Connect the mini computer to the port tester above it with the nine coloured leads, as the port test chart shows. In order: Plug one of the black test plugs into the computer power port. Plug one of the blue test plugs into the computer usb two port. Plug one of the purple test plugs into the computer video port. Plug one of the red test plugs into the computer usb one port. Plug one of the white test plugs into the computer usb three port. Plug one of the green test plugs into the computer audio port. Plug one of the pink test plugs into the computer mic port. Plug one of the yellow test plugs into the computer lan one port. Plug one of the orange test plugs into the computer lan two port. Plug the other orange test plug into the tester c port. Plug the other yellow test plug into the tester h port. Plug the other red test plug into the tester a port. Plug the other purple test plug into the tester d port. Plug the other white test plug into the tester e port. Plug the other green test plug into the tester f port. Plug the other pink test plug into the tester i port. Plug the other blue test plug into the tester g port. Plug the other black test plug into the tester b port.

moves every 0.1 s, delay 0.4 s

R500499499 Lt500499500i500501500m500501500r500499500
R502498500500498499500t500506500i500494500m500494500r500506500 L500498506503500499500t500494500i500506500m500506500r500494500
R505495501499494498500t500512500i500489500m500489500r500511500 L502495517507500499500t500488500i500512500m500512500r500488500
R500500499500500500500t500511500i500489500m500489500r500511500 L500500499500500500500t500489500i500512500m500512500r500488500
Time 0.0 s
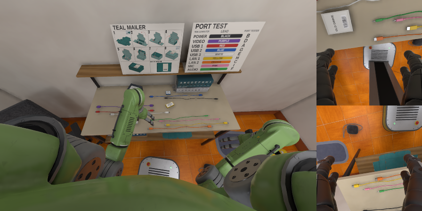C559 R612657280500600500401500514126t518426647i518574647m482574647r482426647e553622240 L475657320500600500599500487126t518574647i518426647m482426647r482574647e453616249

R497502499t500509499i500490499m500490499r500510499 Lt500491500i500511500m500511500r500489500
Rt500506500i500489500m500489500r500511500 Lt500494500i500511500m500511500r500489500
Rt500505500i500489500m500489500r500511500 L499499500t500495500i500511500m500511500r500489500
Rt500505500i500488500m500488500r500512500 L499499500t500495500i500511500m500511500r500489500
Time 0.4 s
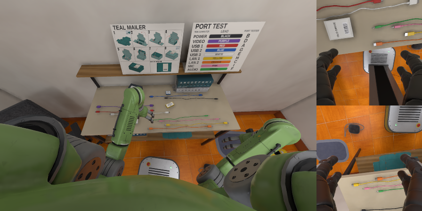C559 R614656281501600499400501509114t518435647i518565647m482565647r482435647e554621241 L476656324501600505599500487114t518565647i518435647m482435647r482565647e454617251

Rt500507500i500489500m500489500r500511500 Lt500493500i500511500m500511500r500489500
Rt500508500i500489500m500489500r500511500 Lt500492500i500511500m500511500r500489500
Rt500508500i500488500m500488500r500512500 Lt500491500i500512500m500512500r500488500
Rt500509500i500488500m500488500r500512500 Lt500491500i500512500m500512500r500488500
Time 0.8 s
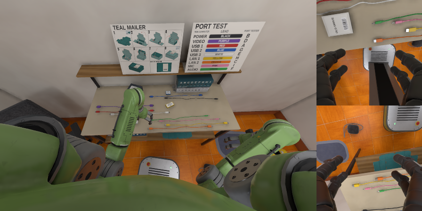C558 R613657281500600500401500513093t518443647i518552647m482552647r482448647e553622240 L476657321501600502599500486092t518556647i518448647m482448647r482552647e453617250

Rt500509500i500488500m500488500r500512500 Lt500491500i500512500m500512500r500488500
Rt500509500i500488500m500488500r500512500 Lt500492500i500512500m500512500r500488500
Rt500511500i500488500m500488500r500512500 Lt500489500i500513500m500513500r500487500
Rt500512500i500487500m500487500r500513500 Lt500488500i500513500m500513500r500487500
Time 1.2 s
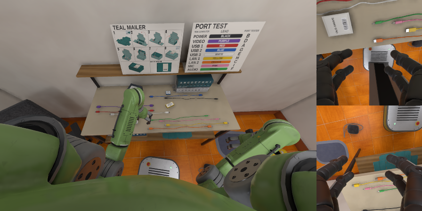C559 R613657281500600500401500513073t518452647i518540647m482540647r482460647e553622240 L476657321501600502599500486072t518548647i518460647m482460647r482540647e453617250

Rt500512500i500488500m500488500r500512500 Lt500488500i500511500m500511500r500489500
Rt500512500i500494500m500494500r500506500 Lt500487500i500506500m500506500r500494500
Rt500513500i500496500m500496500r500504500 Lt500487500i500504500m500504500r500496500
Rt500502499i500495498m500495498r500505498 Lt500494498i500510497m500510497r500490497
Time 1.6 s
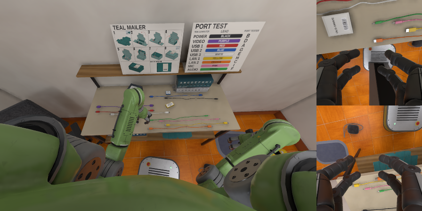C559 R613657281500600500401500513043t518466647i518524647m482524647r482476647e553622240 L476657321501600502599500486042t518534647i518476647m482476647r482524647e453617250

Rt500509496i500482493m500482493r500518493 Lt500498500i500501500m500501500r500499500
R501499501t500504500i500499500m500499500r500501500 L500499502501500500500t500498499i500502499m500502499r500498499
R509497508t500508498i500493497m500493497r500507497 L501496511505500499500t500497501i500496501m500496501r500504501
R517495515t500513495i500486493m500485492r500515492e518493513 L502493522509500498500t500497500
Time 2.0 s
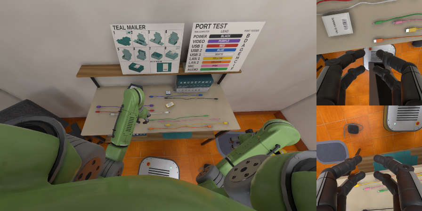C559 R613657281500600500401500513019t518481647i518516647m482516647r482484647e553622240 L476657321501600502599500486017t518518647i518485647m482485647r482515647e453617250

R523494520500498499500t500498501i500505502m500505502r500495502e522487516 L504491533514500498500
R525494521499495498500t500496503i500511504m500509503r500491503e522488516 L505489541517500498500e502510506
R521494516498491496500m500508503r500492503e516491513 L505487543518501497500
R517494510498488495500 L505486543519501497500
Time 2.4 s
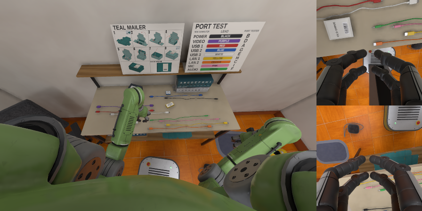C558 R616656283500600500401500513003t518488645i518507644m482507644r482493644e556622242 L476656325502600507599499486013t518516647i518487646m482487646r482513646e454617251

R513495505498486494500 L504487542520500497500
R512495503497484493500 L503487541520500497500
R511496504497483493500 L503487539519500497500
R511496505497483493500 L503487538519500497500
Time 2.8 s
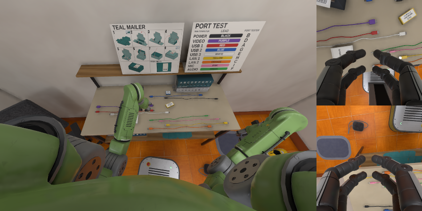C559 R625654291503600497400503502011t518486646i518513646m482513646r482487646e564616248 L478650343505595530599499485013t518515646i518486647m482486647r482514647e455621256

R512495507497482493500 L502488535519501498500
R512496508496482493500 L502490529517501498500
R512496508496483493500 L501492521513500498500
R511495509497483493500 L500494514509500499500
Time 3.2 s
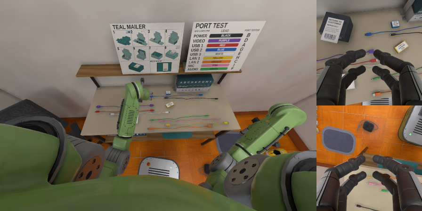C559 R632652293514599495403512478012t518486647i518514646m482514646r482486646e566615251 L480644363509583555599499485013t518515646i518486647m482486647r482514647e457626261

R510496510497483493500 L500497506
R510496512497483493500 L500498500502500500500
R511495513497483493500
R510496514497483493500 L499500499
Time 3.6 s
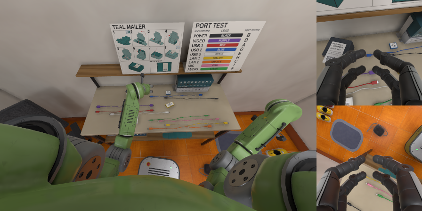C559 R637650296524597494413518455012t518486647i518514646m482514646r482486646e567615252 L481640374511570570599500485013t518515646i518486647m482486647r482514647e457630263

R509496515498483493500
R508496516498483493500
R507496517497482493500
R507496518498482493500
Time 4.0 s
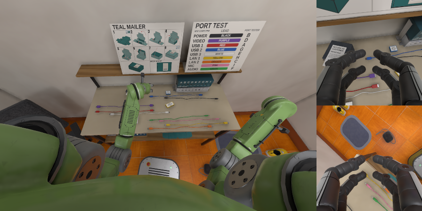C559 R643649303536593497432523430012t518486647i518514646m482514646r482486646e568616254 L482639376511567573599500485013t518515646i518486647m482486647r482514647e457630263

R506496519498483493500
R505495520498483493500
R503496520498483493500
R502496521498483493500
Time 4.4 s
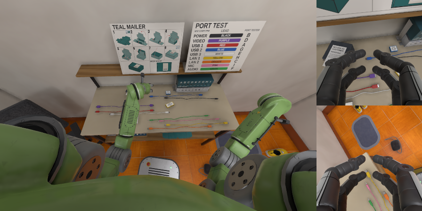C559 R647647311545589503456525414012t518486647i518514646m482514646r482486646e569617256 L481640376511567573599500485013t518515646i518486647m482486647r482514647e457630262

R501495522498483493500
R500496522498483493500
R499496522498482493500
R498496523498482492500
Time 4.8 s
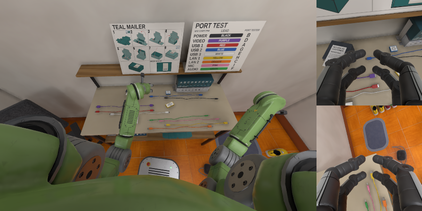C559 R650646320552585513482525405012t518486647i518514646m482514646r482486646e569618258 L481640376511567573599500485013t518515646i518486647m482486647r482514647e457630262

R497496523499483492500
R495496523499483493500
R494496524498482493500
R493496524498482493500
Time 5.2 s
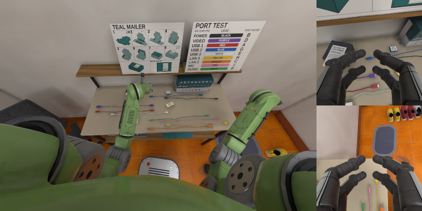C559 R650644330555581522507522403012t518486647i518514646m482514646r482486646e569619260 L482640376511567573599500485013t518515646i518486647m482486647r482514647e457630262

R491495524499483493500
R489496523499483493500
R488496523499483493500
R488496523499483493500
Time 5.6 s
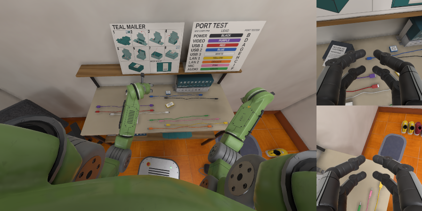C559 R648643343556575536538515409012t518486647i518514646m482514646r482486646e569620261 L482640376511567573599500485013t518515646i518486647m482486647r482514647e457630262

R488496522499484494500
R489496519499485494500
R492497514499489495500
R494497509500492497500
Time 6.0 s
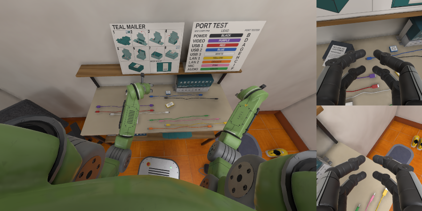C559 R644641354553570548562508422012t518486647i518514646m482514646r482486646e569620263 L482640376511567573599500485013t518515646i518486647m482486647r482514647e457630262

R496498504
hold
R500499499500500500500
hold
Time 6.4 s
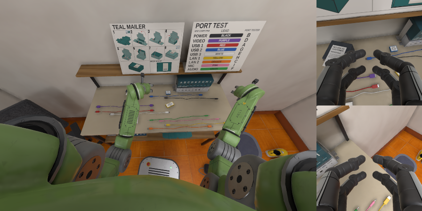C559 R640640362548567556576500435012t518486647i518514646m482514646r482486646e569620265 L482640376511567573599500485013t518515646i518486647m482486647r482514647e457630262

hold
hold
R499499498 L499499499
R498498498
L499499498
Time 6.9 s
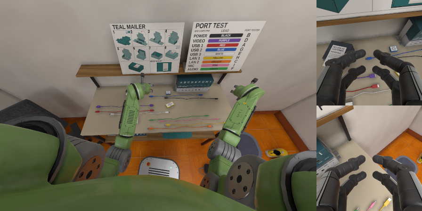C559 R640640363547567558577500437012t518486647i518514646m482514646r482486646e569620265 L481640376511567573599500485013t518515646i518486647m482486647r482514647e457630262

hold
hold
hold
R500502499e500499501 L499502499e500506502
R500508499 L499508499e500512502
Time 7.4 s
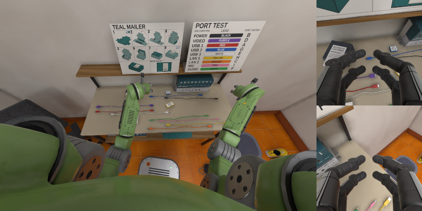C559 R639639363547567558577500437012t518486647i518514646m482514646r482486646e569620265 L481639376511567573599500485013t518515646i518486647m482486647r482514647e457630262

R499516498e500518500 L499516499e500518501
R499522499e500526501 L499523499e500523501
R499526499e500527501 L500527499e500526500
R499527499e500525500 L500527500e500525499
R499526499e500524500 L499526499e500524499
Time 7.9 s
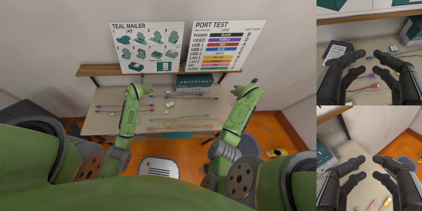C559 R640640363547567558577500437012t518486647i518514646m482514646r482486646e569619265 L481639376511567573599500485013t518515646i518486647m482486647r482514647e457631262

R499522499e500522501 L499522499e500523500
R499515499e501520502 L499516499e501520502
R500507499e501512502 L500508499e501513503
hold
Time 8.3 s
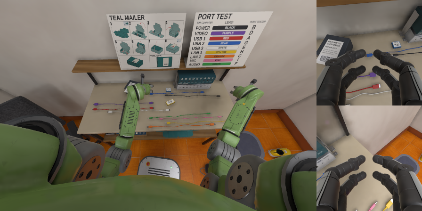C559 R639641362547567558577500437012t518486647i518514646m482514646r482486646e569621264 L481641376511567573599500485013t518515646i518486647m482486647r482514647e457632262

L499499499
hold
hold
R489495502500498500500
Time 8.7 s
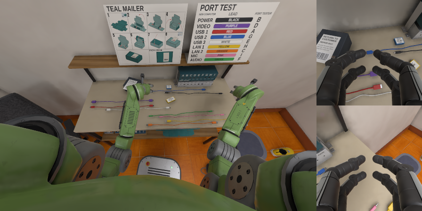C559 R639640362547567558577500437012t518486647i518514646m482514646r482486646e569620265 L481640376511567573599500485013t518515646i518486647m482486647r482514647e457632262

R477489505500496500500
R466484508500494500500
R459483509500492500500
R455483509500491500500
